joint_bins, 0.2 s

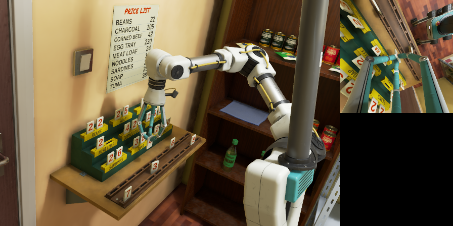R joints 133 28 -102 110 116 -85 -54, 569 -38 120, -3 -1 -100, -65 76 1, 1, tips 0 -4 199, 9 6 199, -5 3 199. Torso joints 177. Base. Camera -80 733 711, 54 -72 -43, -74 -65 17

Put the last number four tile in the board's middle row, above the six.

124 105 132 94 132 121 119 12 128 128 128 128 128 128 128 128 128 128 128 128 128
